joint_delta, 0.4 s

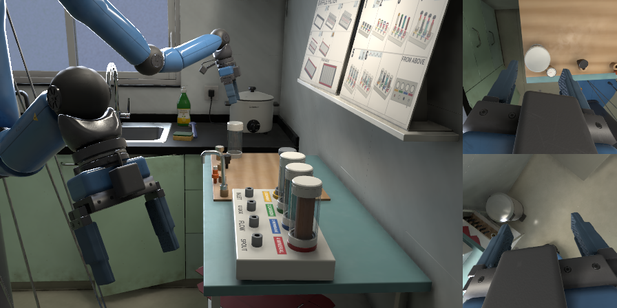R joints 42 -5 127 0 -94 1, 373 -487 203, 35 -32 -88, -68 -73 0, 94. L joints 42 43 65 12 -99 -52, 567 597 236, 26 -5 -96, -21 -98 0, 67. Torso joints 824. Base. Camera 457 -972 486, 6 96 -28, 100 -6 2

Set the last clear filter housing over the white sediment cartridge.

R503499501501500498500 L501498507500496500500 B504501500
